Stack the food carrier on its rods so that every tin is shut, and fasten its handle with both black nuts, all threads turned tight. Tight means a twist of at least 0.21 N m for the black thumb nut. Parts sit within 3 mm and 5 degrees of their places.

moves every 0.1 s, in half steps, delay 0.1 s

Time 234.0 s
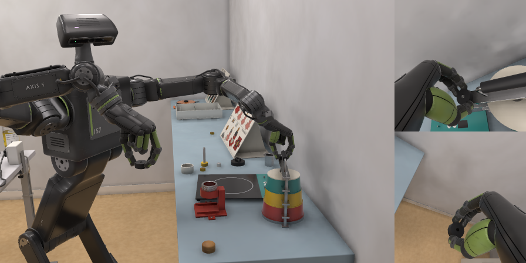C515 R463574480500600500598500480021t517528624i524563626m506564625r489543556l478542551e364537482 L570612604500600500403500474019t522470623i524433625m505437624r490459557l479460552e513556668

L496496498500504500500
Rt502524492i497486495m499490497 L496496498500524500500t493472488r500499499l500499499
L496496498500542500500
L496496500498532499500t492473488r500498499l500499499
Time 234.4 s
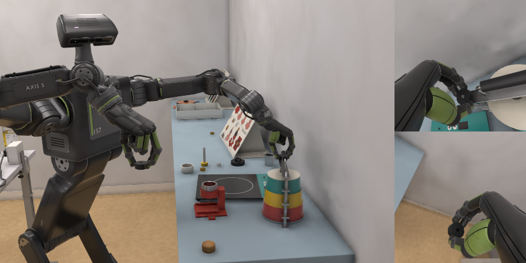C515 R463574480500600500598500480021t516528624i524563626m506564625r489543556l478542551e364537482 L570612604500600501402500481019t521469623i524433625m505437624r490459557l478459551e513556670

hold
Rt501516496i498490497m501494498 L496496500500504500500t490473489i497518494
hold
hold
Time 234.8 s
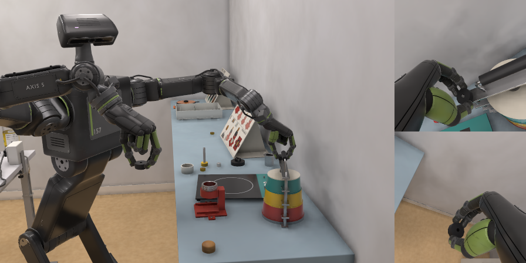C515 R463574480500600500598500480021t516527624i524563626m506564626r489543556l478542551e364537482 L570612604501600500400501494019t521469623i524433625m505437624r490457556l478458551e512557673

Rt501516495m500494498 L496496500499524502500t489473488m501511495
L496496500499544502500
L496496500500534500500
Rt502518495m500493497
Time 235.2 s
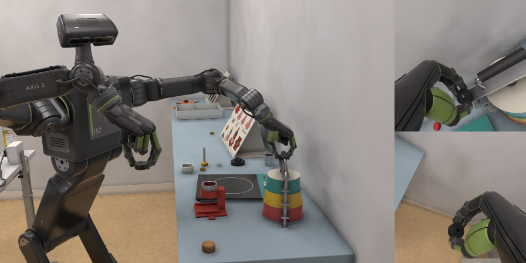C515 R463574480500600500598500480022t515527624i524563626m506564626r489543556l478542551e364537482 L570611604500600500401500512020t520469623i523432625m505436624r490457556l478458551e511557677

Rt502519494i499489496m500492496 Lt491474489i499520494
Rt502520494 Lt498476490
Lt508478492i497522493m500509497
Rt503522493i497488496m499491497 Lt514486496i498512496m500507498
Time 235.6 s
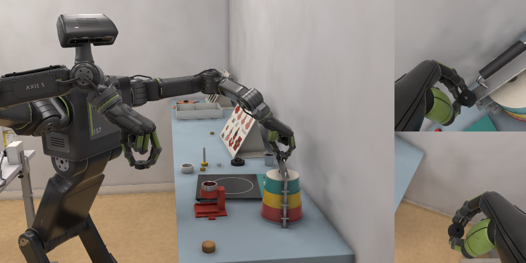C515 R463574480500600500598500480021t515527624i525563625m507564626r489543556l478542551e364537482 L570611604501600500401501516000t504453617i523445622m506443621r490457556l478458551e511557677

Lt511491498i499504499m500508498
Rt503523493 Lt508495499i500501500
L496498504t506498500i500499501m499507498r500500501l500500501
L498496508t505510504i501491503m499499500r500501502
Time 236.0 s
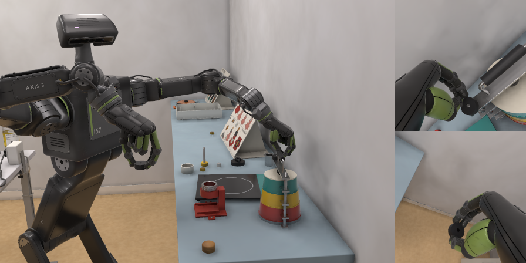C515 R463574480500600500598500480021t515527624i524563625m506564626r489543556l478542551e364537482 L570611604501600500401501516000t511450618i522449621m507442624r490457556l478458551e511557677

Rt503522493 L501494512t504523506i502483503m500490501r500502505l501502505
Rt503521493 L502494514t503527506i502483503m500487501r500502508l501503507
L498486513t502526504i501488501l501502506
L498474508t502521503r500501505
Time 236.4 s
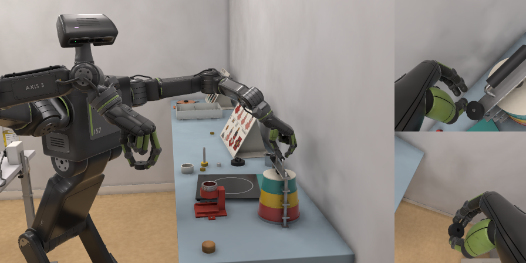C515 R463574480500600500598500480021t515528624i524563625m506564626r489543556l478542551e364537482 L571610606501600500401501516016t514465622i524434625m506434625r490459561l479460555e510557678

L498472504t502516501r500500502l500500502
L497484501t501508501r500500501
Lt499496500
Lt499492500
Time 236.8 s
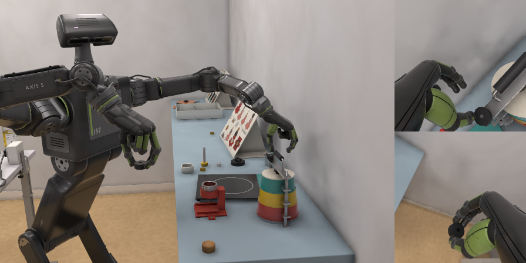C515 R463574480500600500598500480021t515528624i524563625m506564626r489543556l478542551e364537482 L570606606501600500401500516042t516486625i524429625m506429625r490459566l479461559e510556679

Rt502520494
hold
R501498503500498500500i498488497 L498494504
R521504502500492500500 L498470504
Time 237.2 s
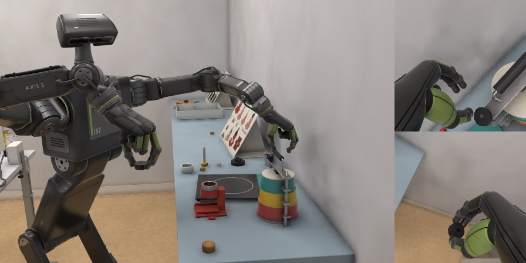C515 R463574480500600500598500480021t515528624i524563625m506564626r489543556l478542551e364537482 L571606606500600500401500516035t515479625i524429625m506429625r490459566l479461559e510556679

R544512502500484500500 L497444501500502500500
R566518502500476500500t502519494m500492497 L487434500500510500500
R581522503498472499500 L474436503500520500500
R589524504499470497500t502522493i498487495m500490496 L462444505500528500500
